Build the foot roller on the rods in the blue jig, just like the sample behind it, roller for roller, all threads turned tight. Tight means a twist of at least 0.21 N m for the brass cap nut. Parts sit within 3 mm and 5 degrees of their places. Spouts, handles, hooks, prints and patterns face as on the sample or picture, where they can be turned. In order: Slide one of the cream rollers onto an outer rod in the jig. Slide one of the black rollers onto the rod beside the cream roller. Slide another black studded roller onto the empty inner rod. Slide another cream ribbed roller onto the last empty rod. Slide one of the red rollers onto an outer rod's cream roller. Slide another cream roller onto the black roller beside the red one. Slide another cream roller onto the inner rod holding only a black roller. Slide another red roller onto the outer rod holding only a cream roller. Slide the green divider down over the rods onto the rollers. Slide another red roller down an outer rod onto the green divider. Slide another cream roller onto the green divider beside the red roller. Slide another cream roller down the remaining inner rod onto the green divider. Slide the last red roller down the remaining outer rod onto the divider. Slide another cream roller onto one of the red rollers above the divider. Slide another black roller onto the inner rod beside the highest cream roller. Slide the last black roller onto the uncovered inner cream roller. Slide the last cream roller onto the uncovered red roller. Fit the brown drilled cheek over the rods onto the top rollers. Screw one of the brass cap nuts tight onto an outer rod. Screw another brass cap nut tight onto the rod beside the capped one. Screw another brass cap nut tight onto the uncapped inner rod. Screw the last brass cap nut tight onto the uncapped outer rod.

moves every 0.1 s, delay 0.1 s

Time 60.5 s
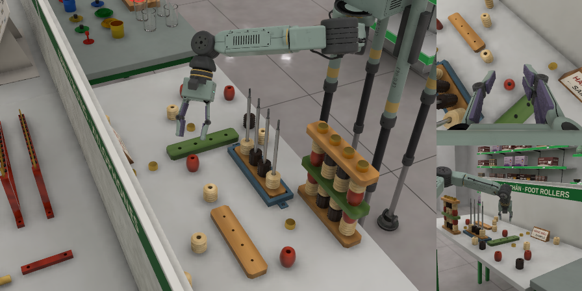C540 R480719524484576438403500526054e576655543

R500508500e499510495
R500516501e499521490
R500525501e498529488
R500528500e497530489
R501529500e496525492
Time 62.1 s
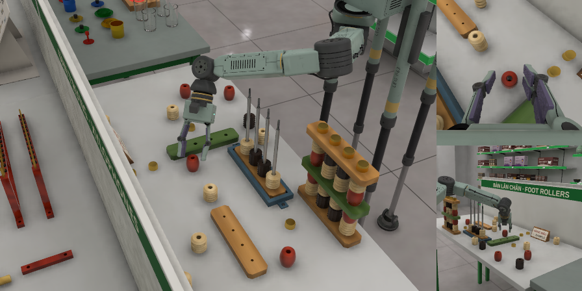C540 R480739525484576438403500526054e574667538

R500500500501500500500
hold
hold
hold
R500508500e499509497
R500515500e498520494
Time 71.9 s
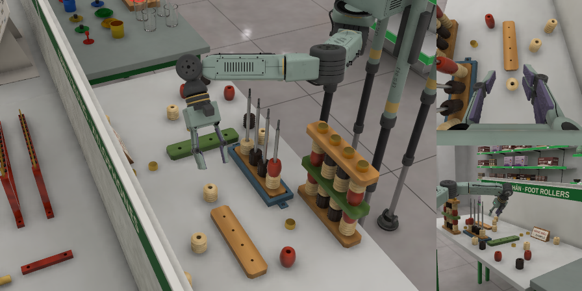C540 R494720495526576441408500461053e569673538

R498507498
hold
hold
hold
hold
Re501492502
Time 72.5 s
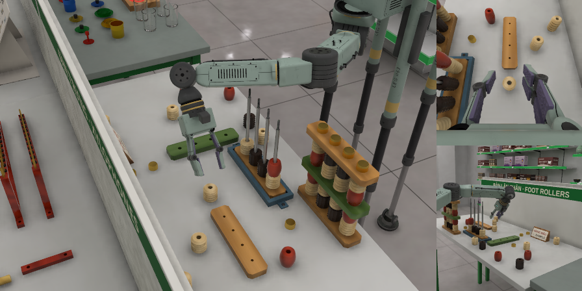C540 R493724494528576442410500457053e566676539

Re499483505
Re498476508
Re497473511
Re497474512
Re495476513
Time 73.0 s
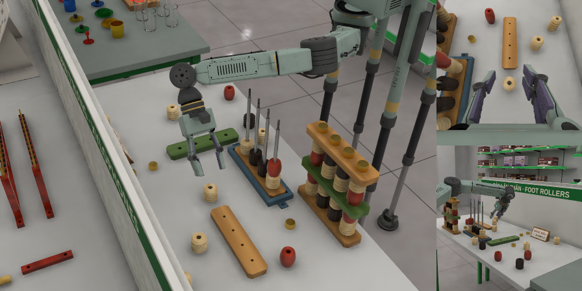C540 R493724494528576441409500458053e565667542

Re494475515
Re494481513
hold
hold
hold
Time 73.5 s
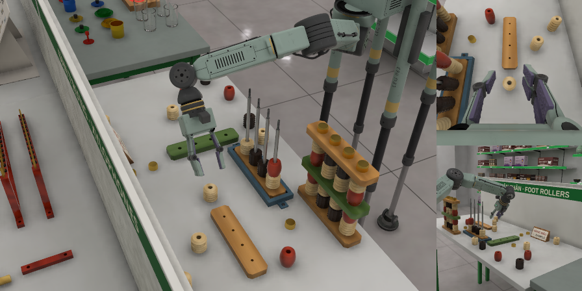C540 R493724494528576441409500458053e562657548

R500506500
R500513500e503514492
R500520500e504521488
R500522500501500501500e503521488
R499516500e501514493
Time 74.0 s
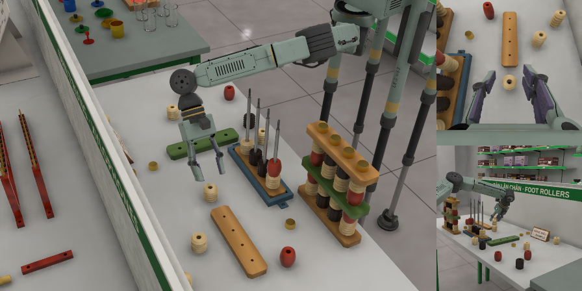C540 R493730494527577442409500458053e563662546

R500510500
R500505501
hold
hold
hold
Re498495503
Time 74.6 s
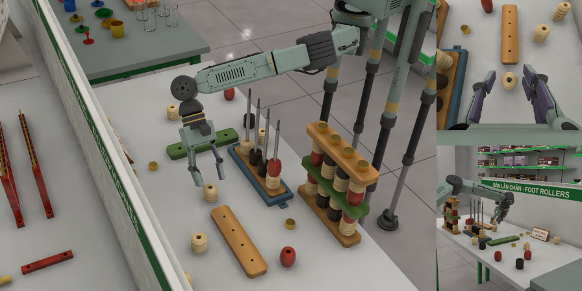C540 R493734495527577442409500458054e563666544

R499500500e495489507
Re493484511
Re492483513
Re493484513
hold
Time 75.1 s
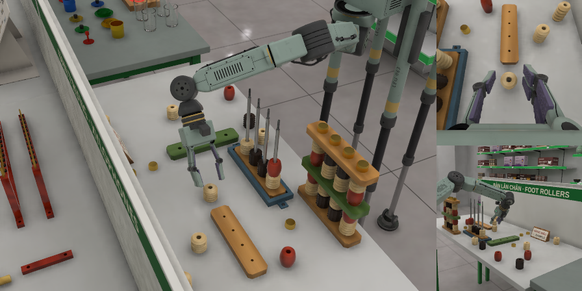C540 R492734495527577442409500458053e560660548

hold
hold
R501504500
R501508500499500499500
hold
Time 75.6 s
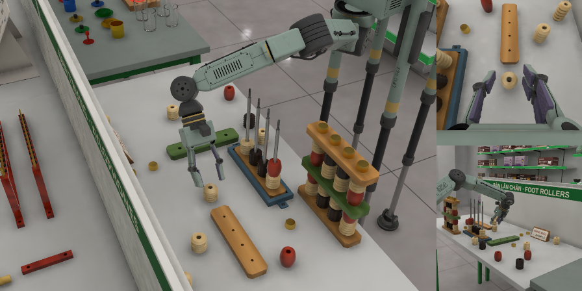C540 R493735494527577442409500458053e559659549

hold
R500500500
hold
hold
Re498497503
Re495491508
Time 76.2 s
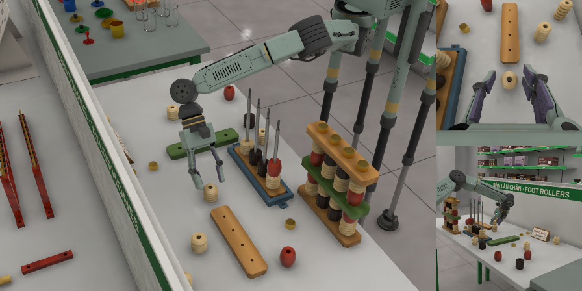C540 R493736494527576442409500458053e559659549

Re492487513
Re491487515
R500500500e492490512
Re496495505
hold
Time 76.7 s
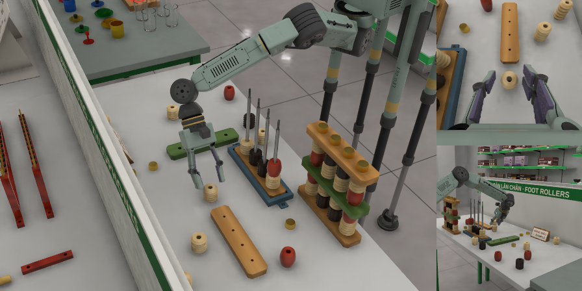C540 R493736494527576441409500458053e555654555

hold
R499508500e501508495
R499516500501500500500e502514491
R500519500e503517488
R500514500e504515489
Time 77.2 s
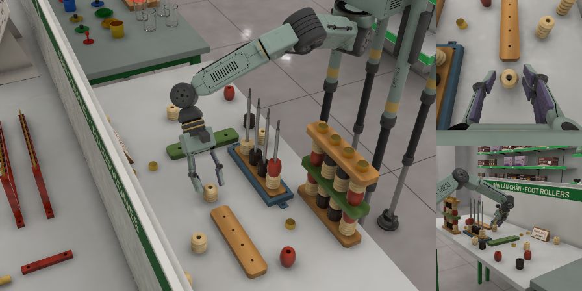C540 R492740494527577442409500458053e555656553

R500509501
hold
hold
R500500500500500501460
R500500500500500501460
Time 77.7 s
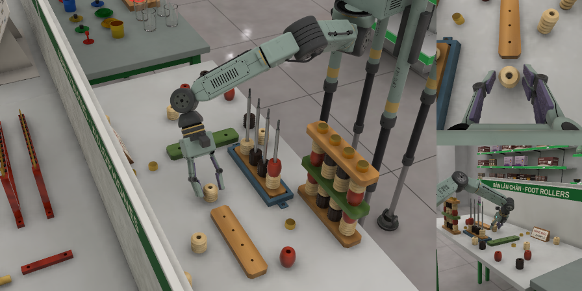C540 R492744495527577442409500458053e556660550

R500500500500500500460e502503497
R500500500500500500460e501504497
R500501500500500500460e501503498
hold
hold
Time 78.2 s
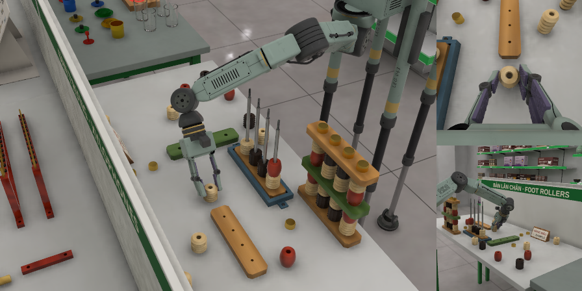C540 R492743495527577442409500458038e557661549

hold
R500499500
R500493500e504500497
R500484499500501500500e508498495
R502477500500504500500e515494493
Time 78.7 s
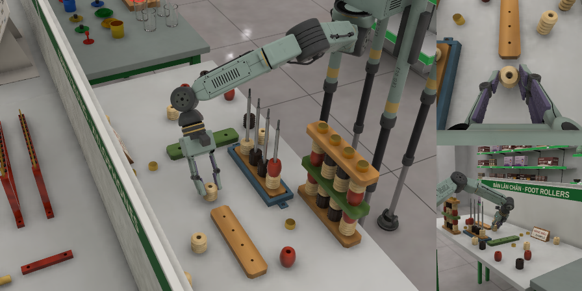C540 R492742495527577442409500458037e558661549

R503474502500508500500e519489493
R505474502500512500500e527487491
R506475503500515500500e532487490
R507476504500518500500e537490488
R507476504500519500500e539494487
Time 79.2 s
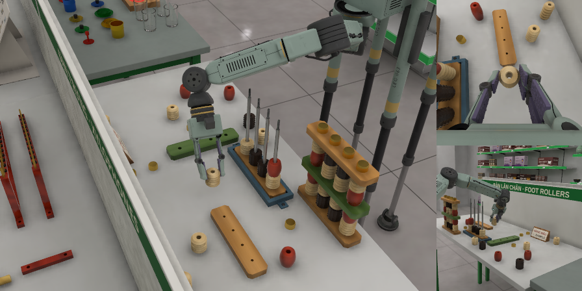C540 R495728496514577438403500477037e570656545

R507476504500519500500e540499487
R507476504500519500500e539505487
R507476503500519500500e539509487
R507475503500519500500e537513488
R507476503500519500500e535518488
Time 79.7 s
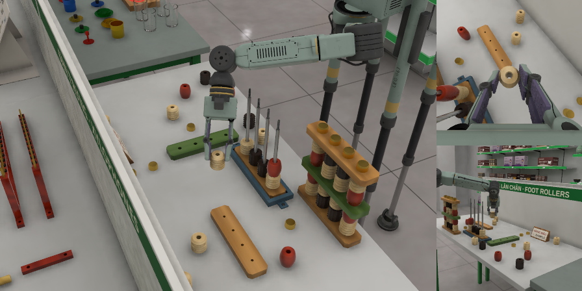C540 R498715498491577437401500513037e591656538

R507476503500518500500e533521489
R507475503500519500500e531518492
R507475503500519500500e530512496
R508476503500519500500e528504500
R508477504500519500500e526501502
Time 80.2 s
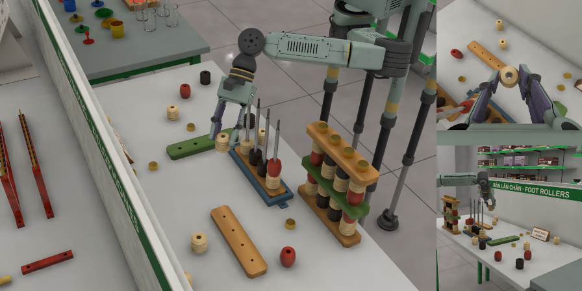C540 R502701500470577443411500546037e609665533

R508476504500519500500e526501503
R509476504500519500500
R511475505500519500500
R512475505500519500500
R513476505500519500500
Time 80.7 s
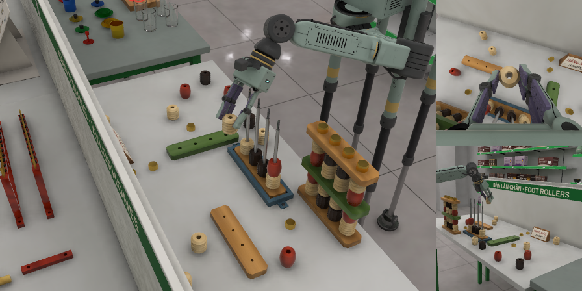C540 R508688502452577457433500574037e622666534

R515476506500518500500
R517479507500516500500e517506503
R520483509500513500500e518505504
R527489512500509500500e523506506
R533495513e527507508
